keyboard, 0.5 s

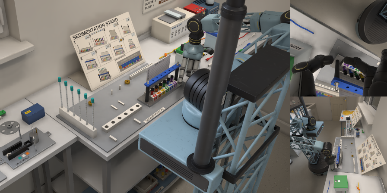R 295 1072 1636, -1 100 -1, -26 -1 -97, 26, tips 0 -26 158, 30 124 157, 0 24 160, -30 124 157. Camera 1952, 4 60 80, 100 -6 0

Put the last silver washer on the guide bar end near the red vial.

> d1 f51 s1 q3
